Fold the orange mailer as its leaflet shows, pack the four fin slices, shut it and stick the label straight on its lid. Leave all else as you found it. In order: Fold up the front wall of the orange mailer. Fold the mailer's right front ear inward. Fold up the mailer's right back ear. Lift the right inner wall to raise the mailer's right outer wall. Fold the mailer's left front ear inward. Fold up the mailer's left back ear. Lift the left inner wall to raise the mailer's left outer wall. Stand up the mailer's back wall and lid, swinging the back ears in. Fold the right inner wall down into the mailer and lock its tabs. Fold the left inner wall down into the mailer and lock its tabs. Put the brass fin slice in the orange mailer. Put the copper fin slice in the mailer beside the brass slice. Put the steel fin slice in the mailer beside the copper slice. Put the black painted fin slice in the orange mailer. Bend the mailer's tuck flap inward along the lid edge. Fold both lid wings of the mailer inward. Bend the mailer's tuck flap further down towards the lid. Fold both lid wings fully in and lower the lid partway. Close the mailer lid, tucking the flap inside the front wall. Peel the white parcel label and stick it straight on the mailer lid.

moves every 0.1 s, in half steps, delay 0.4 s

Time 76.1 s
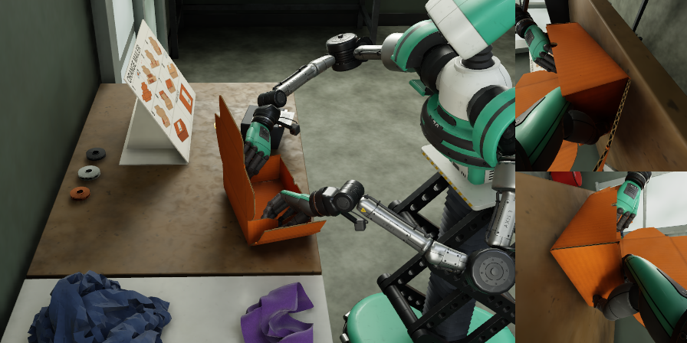C534 R489744612440574470527484405006t515538622i521557623m504559624r487562622l473564610e562701712 L507746557425561473528492404000t516461624i521448626m504448625r487450621l473453608e619735510

R497506500515502514500t503521491
R497508500520502517500t503522491i499490496m500491496l499494499
R497510502517504517500i499489496m500490496r500494498
R497512502509504516500i500488496l500497499
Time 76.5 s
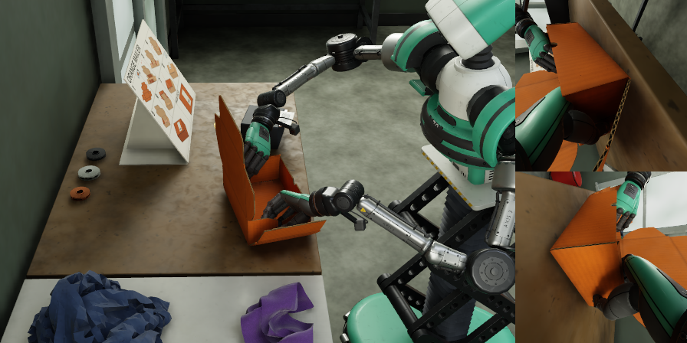C534 R489745612440574471527485405005t515538622i521557624m504559625r488562622l473564610e562701712 L507746557425561473528492404000t516461624i521448626m504448625r487450621l473453608e619735510

R497514502500502517500
R498518504496500515500
R498522504497500512500
Rt502525488i498487494m500492496r500497499l501499500
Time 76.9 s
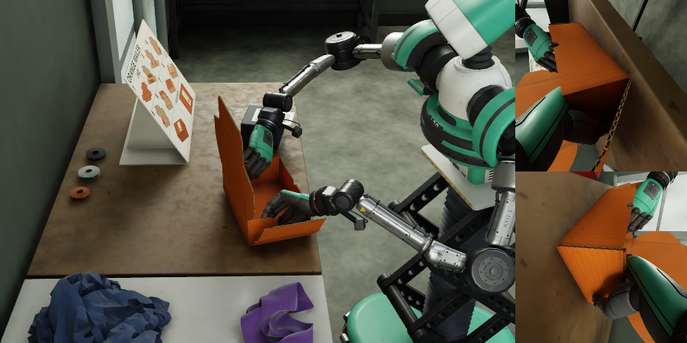C534 R489746613431570480527500404004t516539623i520558624m504558625r488559621l471559609e561700711 L507746557425561473528492404000t516461624i521448626m504448625r487450621l472452609e619735510

Lt506475488i497522489m499500500l501502499
hold
R495522504
R495520504498500507500
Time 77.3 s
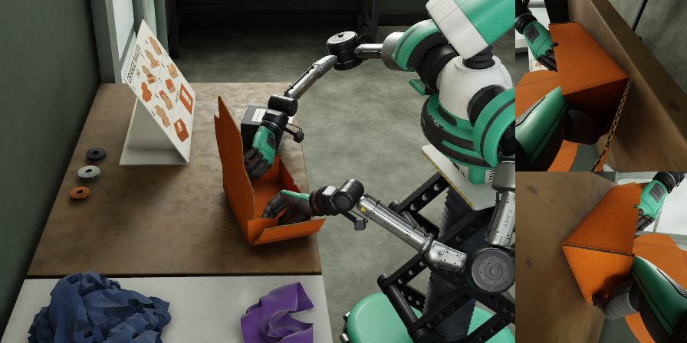C534 R489746612426564480527501404004t516539623i522557625m504558625r487558621l472558608e563700712 L507746557426561473528491404000t516461624i521448626m504448625r487450621l472452609e619735510

R492508503493500490500
R492496503491498477500 Lt506474489m501505497
R494498502499498488500
R494506502509500509500e496494498
R497512502507502517500
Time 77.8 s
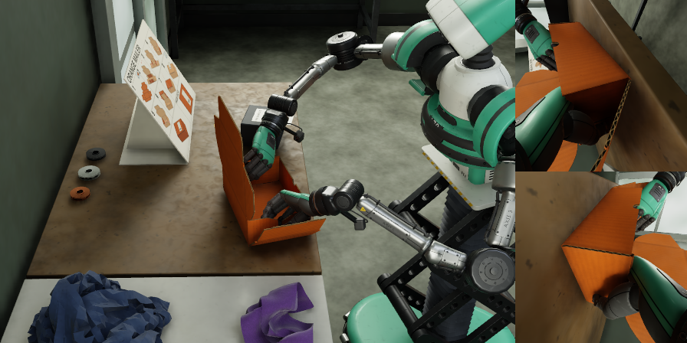C534 R489746612426565480527501404004t515539623i520557624m504558625r487559621l472558609e562700712 L507746557426561473528491404000t516461624i522449626m503448625r487450621l473453608e619735510

R497518502500502517500
R497522502496502515500
R498524504497500512500
R498526504497500510500
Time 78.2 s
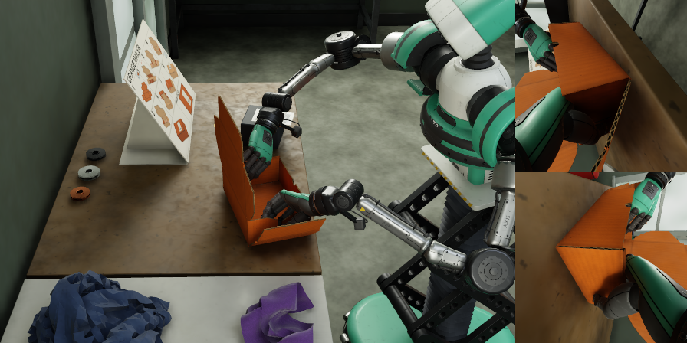C534 R489746613432570480528499404004t515539623i520558624m504558625r487559621l473559609e561699711 L507746557426561473528491404000t516461624i522449626m504449624r487450621l473453608e619735510

hold
R495526504497498510500
R495524504
hold
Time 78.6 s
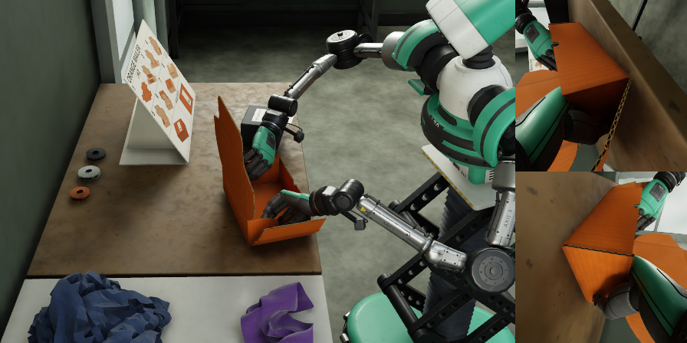C534 R489746612426564480527501404004t516539623i520558624m504558625r487559621l473559609e562699712 L507746557426561473528491404000t516462624i522449626m504449624r487450621l473453608e619735510

L500510497t505480492i497516493m500502499
R496522501501498509500 L499504498t502493498i499506498m500501500l501500500
R496520501508496507500 L500500500500500500500t499500500i499499500m500499500r500499500l500499500
R494518499509496506500 L498498501t499501500i497498500m500498500r500498500l499498500
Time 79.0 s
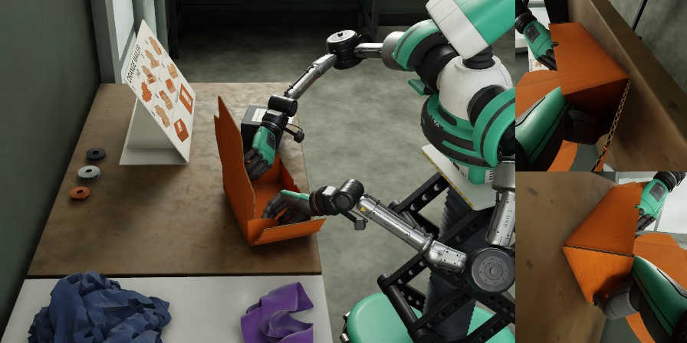C534 R489746612426565480526501404004t515539623i520558624m504558625r487559621l473559609e562699712 L507746557426561472528491404000t516462624i522449626m504449624r487450621l473453608e619735510

R493516498509498506500 L498496501t500501500i499497501m500498500r500497500
L498494501t500502499i500498500m500497500r500497500l499497500
L499492498t500505499i500494499m500494500r500493500l499493500
L502470499506500498500t499509500i499489500m500488501r500492500l499483501
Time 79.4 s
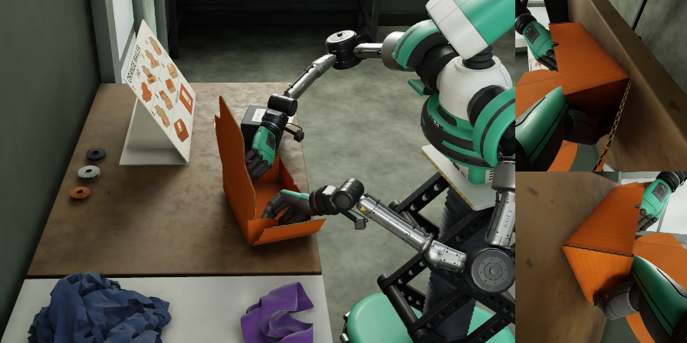C534 R489746612426565482527504404004t515539623i520558624m504558625r487559621l473558609e561699712 L507746557426561472529491405000t516463625i523448626m504448624r487450621l474452608e619735510

R494514499501500502500 L506446498511500495500t499513500i499485500m500485501r500488500l499480501
L511424495513502491500t499509500i499488500r500491500
L515414487517502485500t500504500r500490501l501492500
L523416463526504474500l501496500
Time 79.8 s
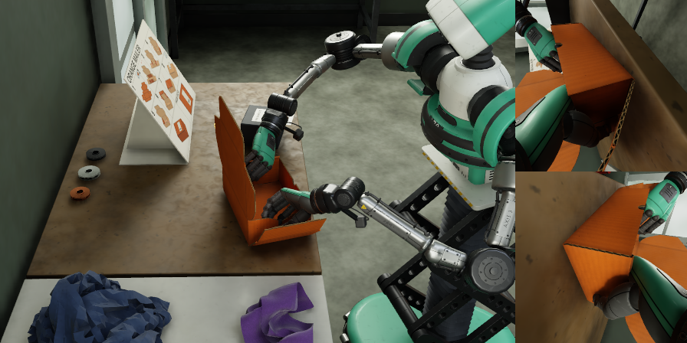C534 R489746612426565484528508404004t515539623i520558624m504558625r487558621l473558609e561699711 L507744558426561472528491405006t516466624i522445626m504445624r487445621l472448608e619734510

L530424439533506464500e482462471
L533436416540510456500
L532450405545512453500
L527468398550512453500
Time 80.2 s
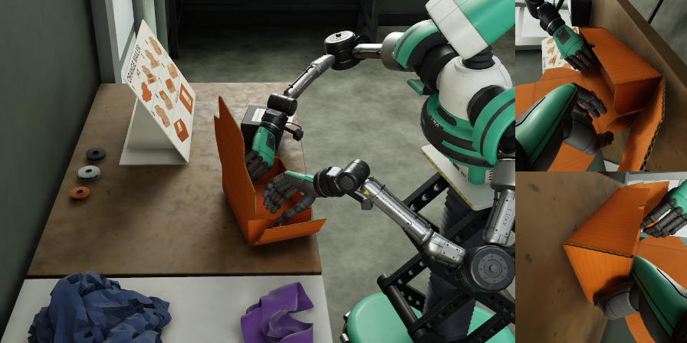C534 R489746612426565484528509404004t515539623i520558624m504558625r487558621l473558609e561699711 L510730556430568479527498404032t515477624i521430626m504430625r487433621l472429609e615730507

L521484400553512457500
L516508404550512461500
L510530416546512464500
L500562446531508475500
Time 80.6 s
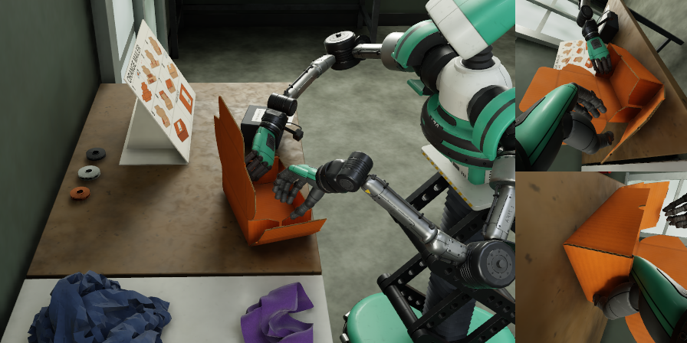C534 R489746612426565484528509404004t515539623i520558624m504558625r487558621l473558609e561699711 L518717542453588504523516404033t515477625i521429626m504430625r487429622l473427609e612722501

L491584474515504487500
L488586494
L490568500
L493540500
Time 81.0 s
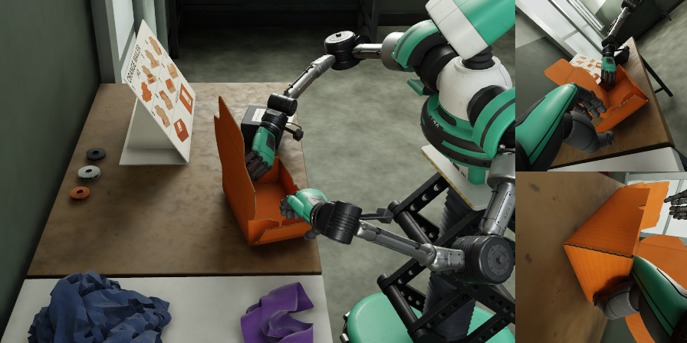C534 R489746612426565484528509404004t515539623i520558624m504558625r487558621l473558609e561699711 L523716523481590539523543413033t515477625i521429626m504430625r487429622l473427609e608717500

hold
hold
hold
hold
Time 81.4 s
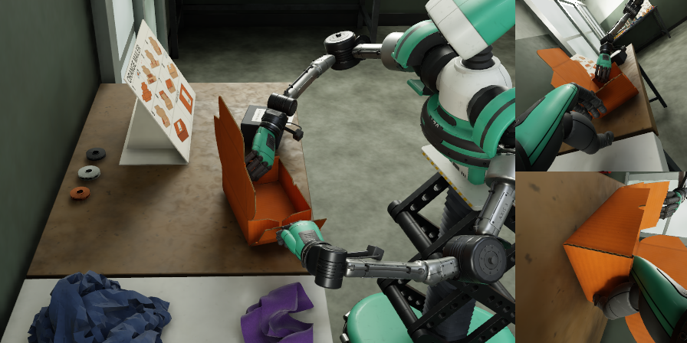C534 R489746612426565484528509404004t515539623i520558624m504558625r487558621l473558609e561699711 L522732521487588546524547415033t515477625i521429626m504430625r487429622l473427609e606720503

hold
L494502499
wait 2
L497502500
hold
L497502502
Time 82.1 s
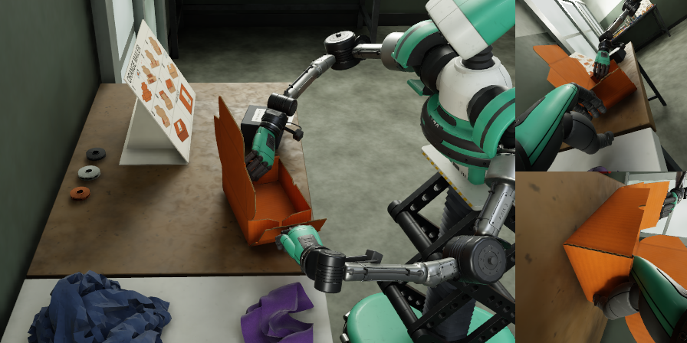C534 R489746612426565484528509404004t515539623i520558624m504558625r487558621l473558609e561699711 L522734521487588545524547415033t515477625i521429626m504430625r487429622l473427609e606720503

L494498519503498500500
L491492539506494501500
L485478551510496503500
L481466556516498505500
L478466561522500506500
L476474565525500507500
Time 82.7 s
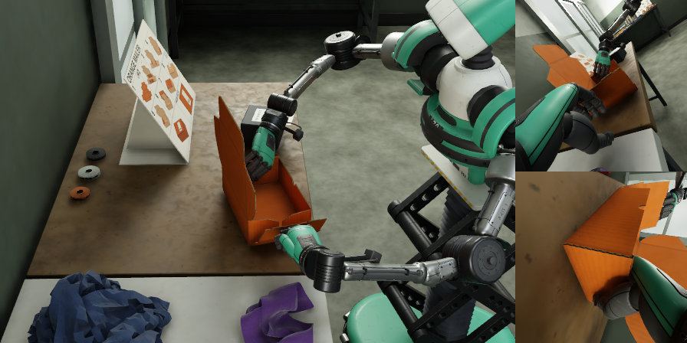C534 R489746612426565484528509404004t515539623i520558624m504558625r487558621l473558609e561699711 L521733522486588546524548415033t515477625i521429626m504430625r487429622l473427609e606721503

L474482566524500509500
L474490563523500508500
L476496562516500505500
Rm501492497r501499500 L476500559510500503500m500499501
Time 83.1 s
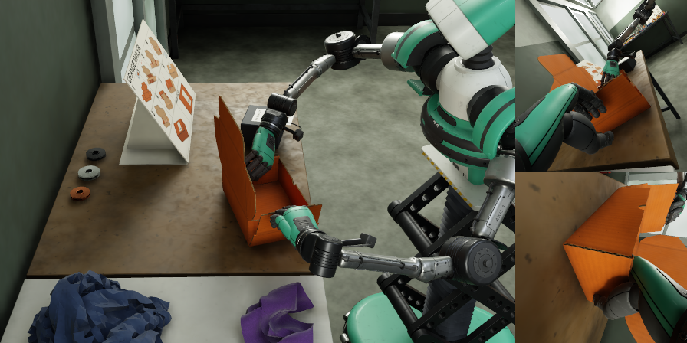C534 R489746612426565484528509404004t515539623i520558624m504558625r487558621l473558609e561699711 L518727534483582554524557422033t515477625i521429626m504430625r487429622l473427609e606725507

L479514550503500500500
L484526539499500498500
L489534525490500497500
L493532518484500495500
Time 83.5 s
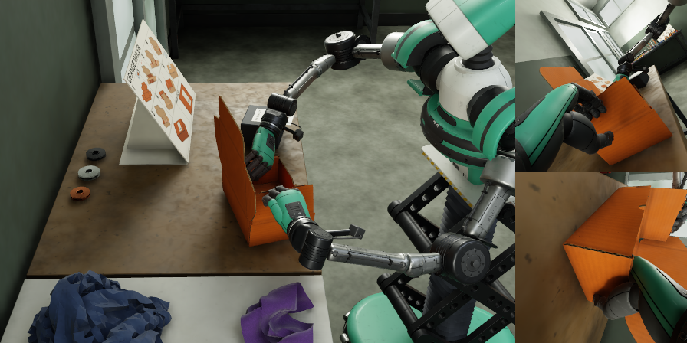C534 R489746612426565484528509404004t515539623i520558624m504558625r487558621l473558609e561699711 L514724548479572567521570431033t515477625i521429626m504430625r487429622l473427609e603729515

L494526512476498491500i500501499m500500499
L493522510469498488500m500502499
L493518508466500490500
L493516508464500492500m500504499e489474481
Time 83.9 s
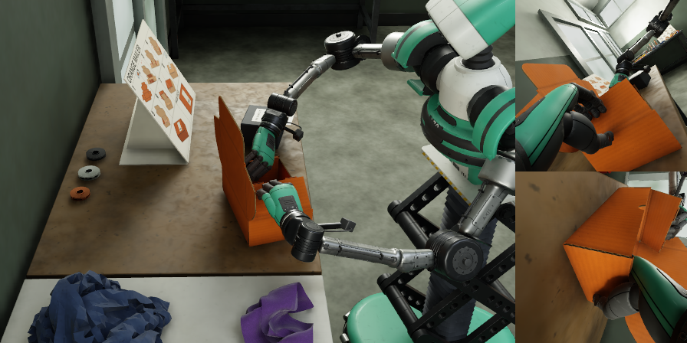C534 R489746612426565484528509404004t515539623i520558624m504558625r488558621l473558609e561699711 L511728557480572566521569431034t515477625i521428626m504429626r487429622l473427609e602731518

L493516508464500494500
L492514506463498497500i500500501m500504500
L493516508464498499500m500504500
L494518505465496503500
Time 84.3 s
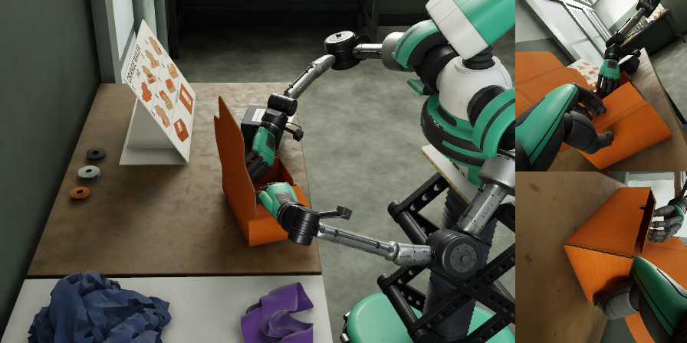C534 R489746612426565484528509404004t515539623i520558624m504558625r488558621l473558609e561699711 L510732559484585550525552418034t515477625i521429625m504426625r487429622l473427609e600728516

L494520505466496505500
L492520503470498507500
L494514502482498506500
Lm500501500
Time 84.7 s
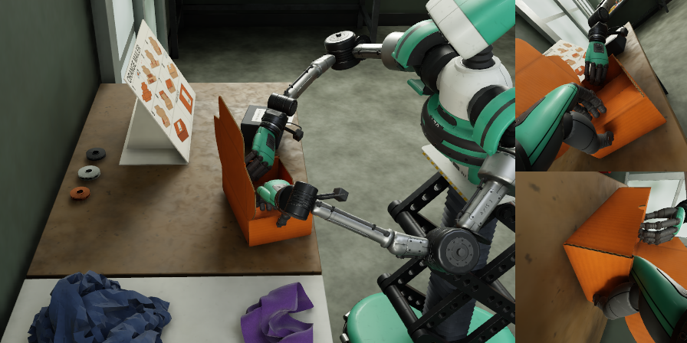C534 R489746612426565484528509404004t515539623i520558624m504558625r488558621l473558609e561699711 L510735560485596525527529408033t515477625i521429626m504430625r487429622l473427609e597724514

Li500501499
Lm499500500
L496506498497500500500t500497500i500502500r500503500l500503500
L496512498490500507500t500494500i499500500r500506500l500505500
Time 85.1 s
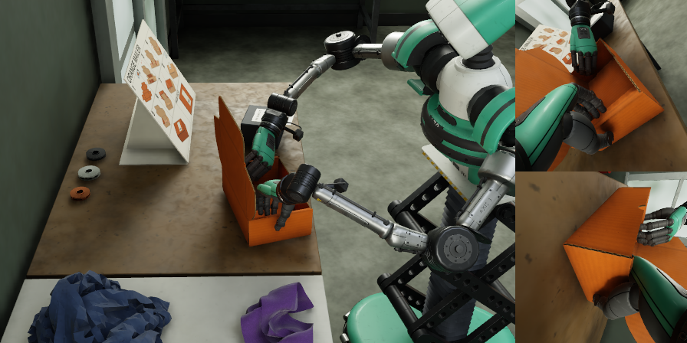C534 R489746612426565484528509404004t515539623i520558624m504558625r488558621l473558609e561699711 L509738560480598506528511405033t515477625i521429626m504430625r487429622l473427609e597722513

L493516498483498517500t500499500m501500500l500505500
L490520497479496525500t500493498i500504499m501502499
L489522495477496529500i500506499
L488522494478496531500m500503500r500501500l500502500
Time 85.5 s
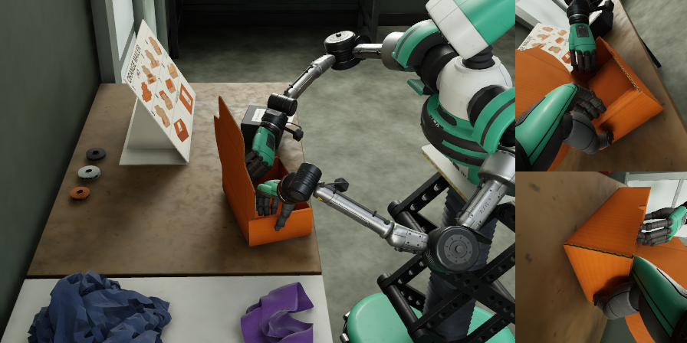C534 R489746612426565484528509404004t515539623i520558624m504558625r488558621l473558609e561699711 L509739560479598503528510404032t515476625i521429626m503430625r487430622l473428609e597723513

L487520492482496533500t500494499i500505499
L487520492486498535500t500494499i500505499
L489518491489500533500t500493499i500505499m500501500
L494512492492500526500t500493498i500506499m500502499r500501500l500501500
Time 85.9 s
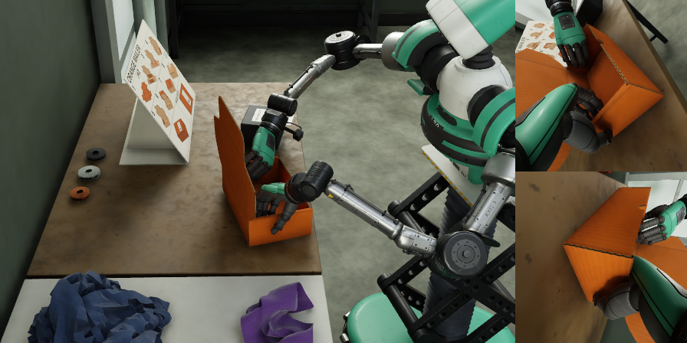C534 R489746612426565484528509404004t515539623i520558624m504558625r488558621l473558609e561699711 L507742559461591488530501405027t516473624i521430625m504432624r487435622l473432609e601725511

L498508494495500516500t500492498i500507499m500502499
L499506491503500510500t500491498i500508499m500503499
L497502490509500506500i500509498
L497500490512500503500t500490497i500511497m500504499r500501500l500501500
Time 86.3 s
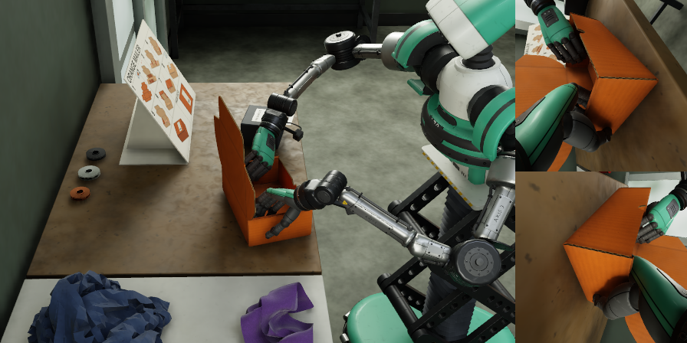C534 R488746612426565484528509404004t515539623i520558624m504558625r488558621l473558609e561699711 L504744557441578480531499405022t516470623i521432625m504433625r487436622l473433609e609728509

L497498490514500505500t501489497i499512497m500505499
L497496490514500505500t501488496i499512497m500506498r500502500l500501500
L499494491514498505500t501488496i499513497r500504499l500501500
L497494490512498503500t502487496i499514497m500507498r500505498
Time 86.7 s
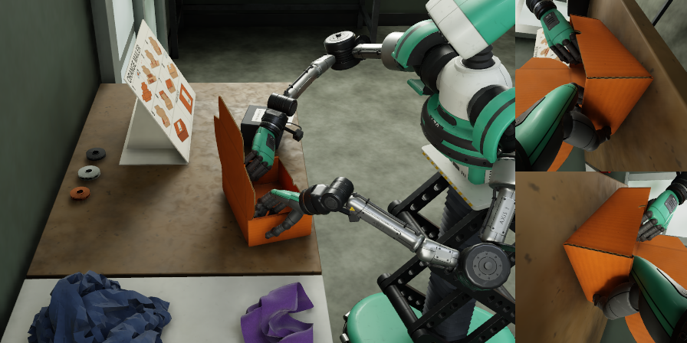C534 R488746612426565484528509404004t515539623i520558624m504558625r488558621l473558609e560699711 L504744557435574483531504405020t515467623i521431625m504433625r487436622l473434609e613730507

L497494490510498503500t502486496r501506498
L499496491507500502500t503484495i499515496m500508497l500501500
L497496492t503483494i500516495m501509497l500502500
Lt503482494m501510497
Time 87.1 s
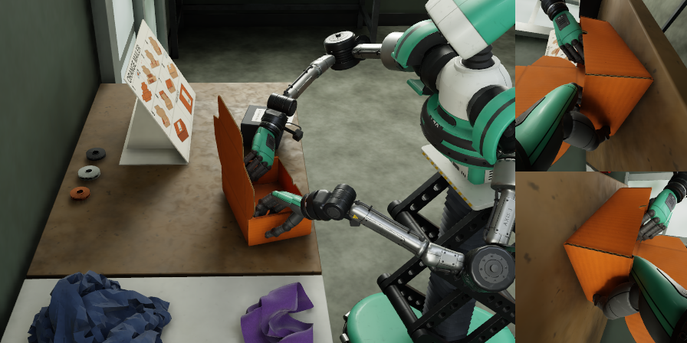C534 R488746612426565484528508404004t515539623i520558624m504558625r488558621l473558609e560699711 L504743556433574490530514406018t514466623i521433625m504434625r487436622l473436609e616731507

Lt503481493
Lt503479492i498517494m500510496r500507497
L497496492504498502500
L499494491508498504500t504478492i499518494m500511496l500502500
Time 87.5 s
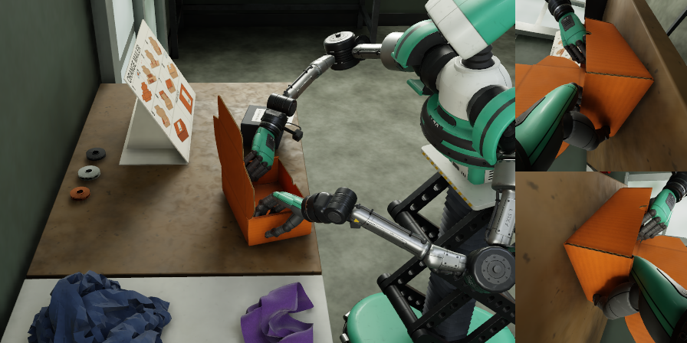C534 R488746612426565484528508404004t515539622i520558624m504558625r488558621l473558609e560699711 L504743556432573493530518406017t514466623i522433625m504434625r488435622l473437609e618731506

L499492491511498505500t504477491
L497492490511498505500
hold
hold
hold
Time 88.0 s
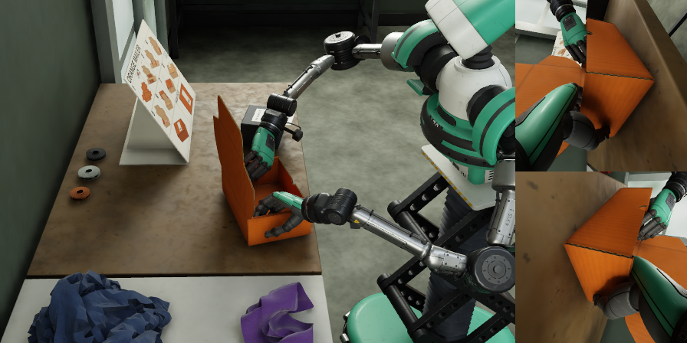C534 R488746612426565484528508404004t515540622i520558624m504558625r488558621l473558609e560699711 L505743556432573494530520407017t514466623i521434625m504434625r487436622l473437609e618731506

L498500497490498497500
L496506501478498494500
L495508504474498492500
L495510504476498491500t504476491i498517494r501504499l499500500
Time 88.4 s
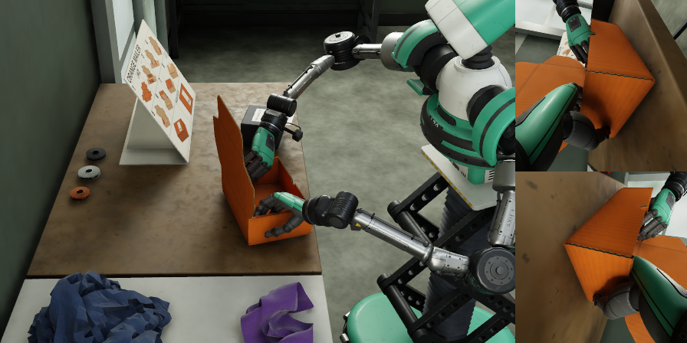C534 R488746612426565483528508404004t515540622i519559624m504558625r488558621l473558609e560699711 L504743556431572496529523407017t514466623i522435625m504435626r487435622l473436610e619731506

L495508504480498493500
L496510501t502474489m500508496
L496508498499500498500
L498506494508500501500
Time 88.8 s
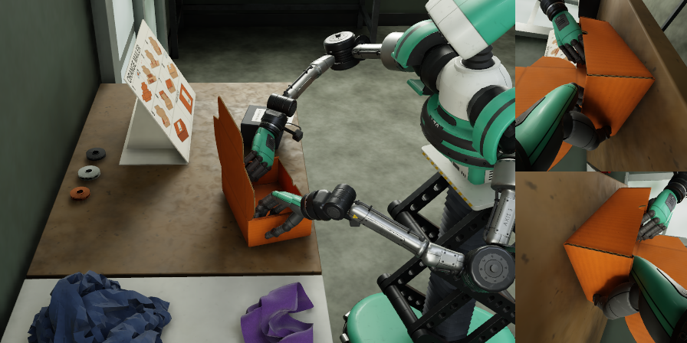C534 R488746611426565484528509404004t515539622i520558624m504558625r488558621l473558609e560699710 L504744556434574487530510405017t516467624i522435625m504436625r487438621l473439609e616730507

L498504494514500502500
L498500494514500502500
L498498494512500503500
L498496494514498505500
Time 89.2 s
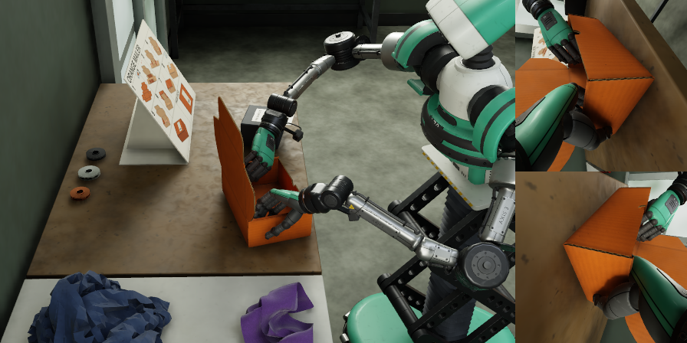C534 R488746611426565484528509404004t515539622i520558624m504558625r488558621l473558609e560699710 L504744556435574480531501405016t517468624i521435625m504438624r488440620l472438609e613729507

L500496493512498503500t502476490r500503499
L498494494510498503500
L496496495507498502500
Lt503476491i499516495m501510497l501503499
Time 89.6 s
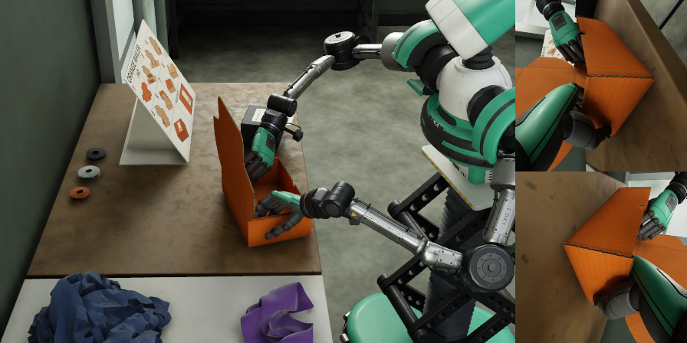C534 R488746611426565484528509404004t515540622i520558624m504558625r488558621l473558609e560699711 L504744556434574487530511405015t516467623i521436625m504437624r488438621l472438609e615730506

hold
hold
hold
L498502497490498500500
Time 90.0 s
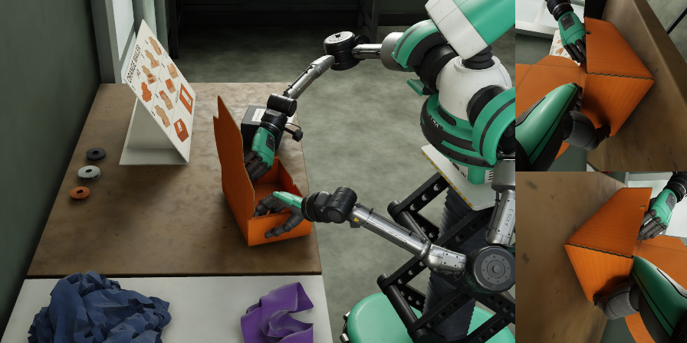C534 R488746612426565484528508404004t515540622i519559624m504558625r488558621l473558609e560699711 L504743556432573492530517406014t515466623i521437624m504437624r488437621l472438610e617730506

L499506498478498501500
L499510498474498502500
L498512497475498503500
L498516497482498506500
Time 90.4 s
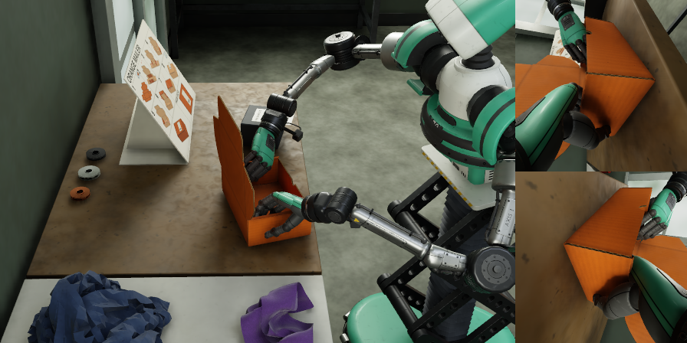C534 R488746612426565484528508404004t515540622i519559624m504558625r488558621l473558609e560699711 L504743556432573492530517406013t515466624i521438625m504437625r488437621l472438609e617730506

L499520496490500510500
L501524494494500512500
L501526494494498512500
L498526494t503474488i501515495m500507497
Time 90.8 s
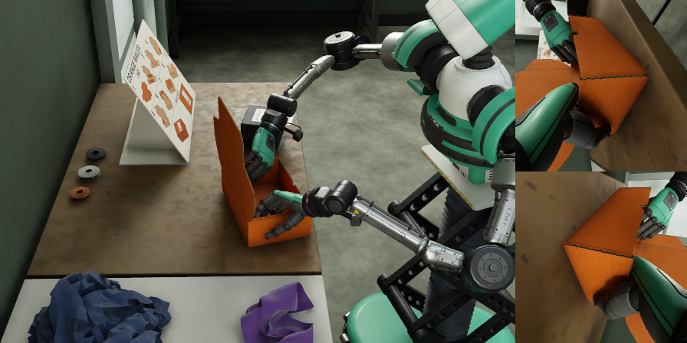C534 R488746611426565484528509404004t515540622i520558624m504558625r488558621l473558609e560699710 L504744556431569479531502405012t516465624i520437625m504438625r488439621l473441609e616730506

Rt504524489i501485495m500491496r499499500
hold
hold
R496516505 L495508494516502488500
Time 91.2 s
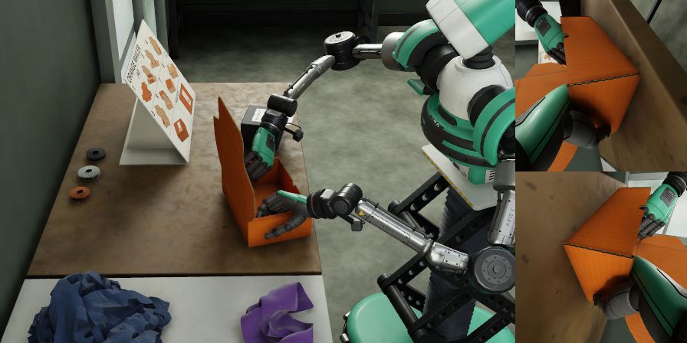C534 R488746611425565484528509404004t515540622i520558624m504558625r488558621l473558609e560699710 L505744556425562476531501405013t516465624i520437625m504438625r488440621l473441609e619731507

L494494495534502475500
L492496499518502477500
L494504505493500488500
L496508508484500495500
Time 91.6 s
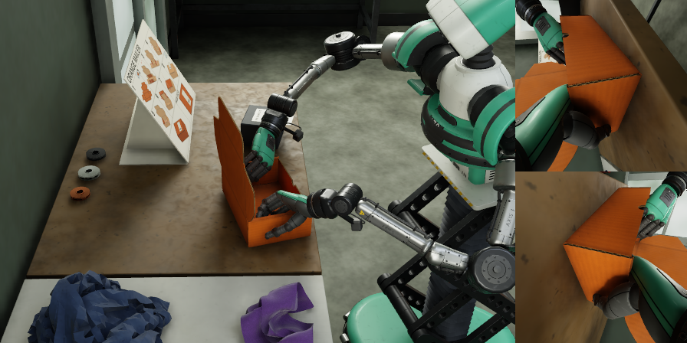C534 R488746611425565484528508404004t515539623i522558625m503558625r487558622l473558609e560699710 L505744556426563477531501405013t516465623i521436625m504438625r488440621l473441609e619731507

L496508508488500497500
L497506502499500498500
L498504501510500500500i499513495m501505499
L499502498514500502500
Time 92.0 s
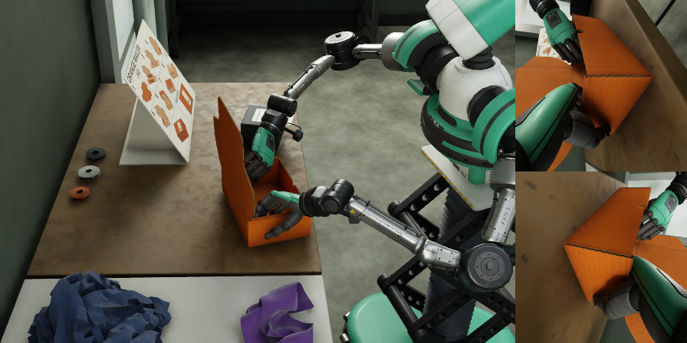C534 R488746611425565484528509404004t516539623i522558625m503558625r487558622l473558609e560699711 L504744556435574482531504405012t516465623i522437625m504438624r488439621l473441609e614729506

L499500498514500502500
L499498498515500504500
L499496498514500505500
L498494497512500503500
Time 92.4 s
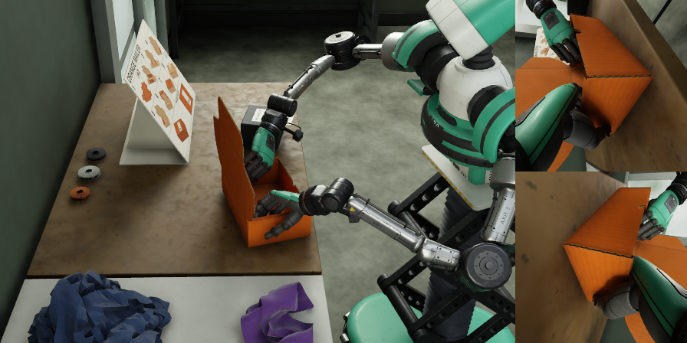C534 R488746611425565484528508404004t516539623i522558625m503558625r487558622l473558609e560699711 L504744556435574482531504405012t516465623i521438625m504439624r488440620l473441609e613728506

L498494497510498503500
L498496497507498502500
Rt504524489r500498499
Li499511496r500505498
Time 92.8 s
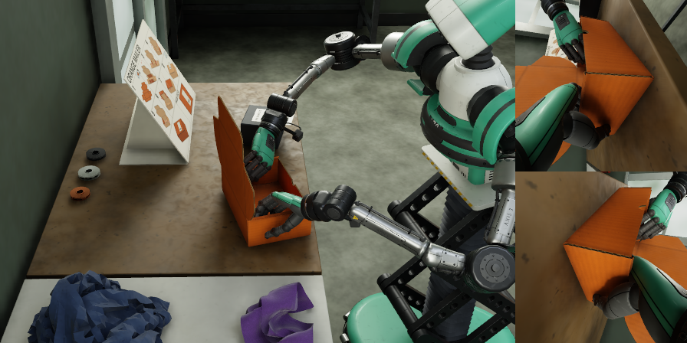C534 R488746612425565484528508404004t516539623i522558625m503558625r487558622l473558609e560699711 L504743555433573489530514406011t516464623i521439624m505438625r488438621l473439609e616729505

hold
L498500497500498500500
L499504498490498500500
L497508500480498500500
L497512500474498502500
L500514500475498503500t503475489i500513496m500508497
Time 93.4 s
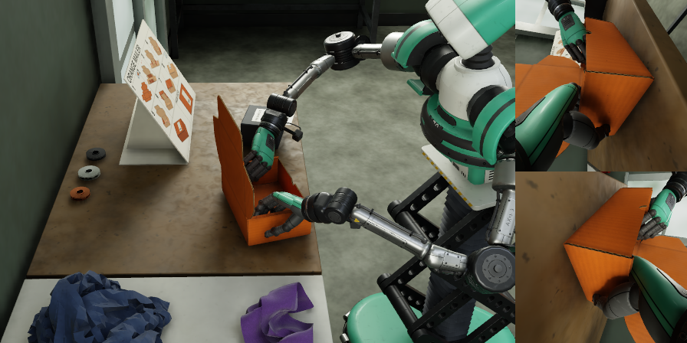C534 R488746612425564483528508404004t516539623i522558625m503558625r487557621l473558609e560699711 L504743555432573492530517406010t515464623i521439624m505438625r488437621l473437609e617729505

L502518499483498507500
L500524497488498511500
L500528497493498510500
L500530497494498509500i499515495
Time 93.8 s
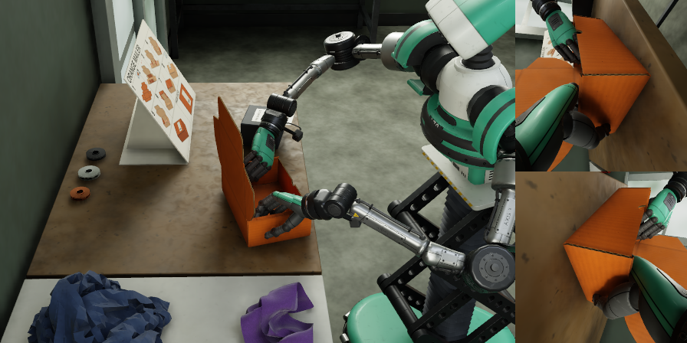C534 R488746612425565484528508404004t516539623i522558625m503558625r487558621l473558609e560699711 L504744555431571483530506405010t516463623i520438624m505438625r488439621l473440609e616729505

L500530497495500506500t502475489r500501500
Ri498485493
hold
L499530496
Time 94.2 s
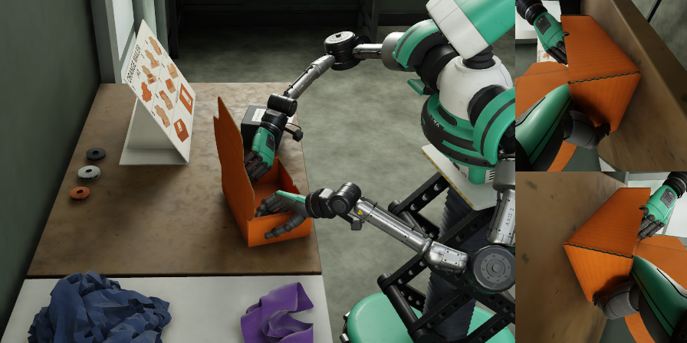C534 R488746612425564484528509404004t516539623i522558625m503558625r487558621l473558609e560699710 L504744555426563476531501405010t516463623i521438625m504438625r488440620l473441609e618730506

L499528496498500504500
L496514495510500493500
L496500495520502483500
L496504495507502490500
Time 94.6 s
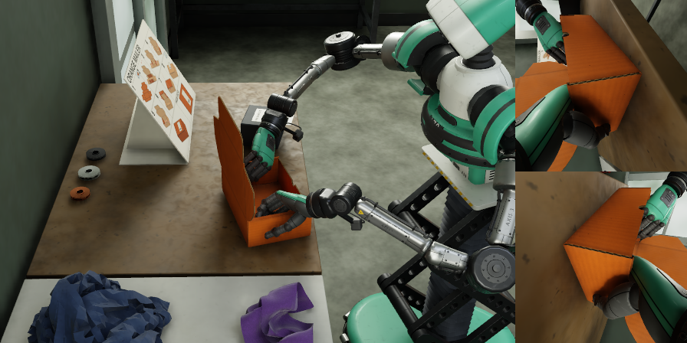C534 R488746612425565484528509404004t515539623i520558624m503558625r487558621l473558609e560699710 L504744555426563476531500405010t516463623i520438625m504439625r488440621l473441609e618730506

L498514497487500502500
L500520500483498510500
L500526500489498513500
L500530497494500512500
